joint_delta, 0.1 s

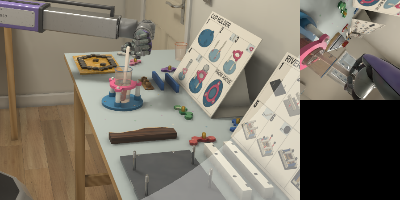R joints 6 87 259 -89 -91 4, 727 -297 189, -69 -72 -2, 72 -69 0, 0, tips 17 37 104, 19 58 104, 7 33 70, -8 29 64, -17 31 56. Torso joints 600. Base. Camera 817 -1889 659, 0 93 -37, 100 2 4

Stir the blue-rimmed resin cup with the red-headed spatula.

R481500497501482501500t500502497i501494496m500500500r500500499l501500501 B500500500
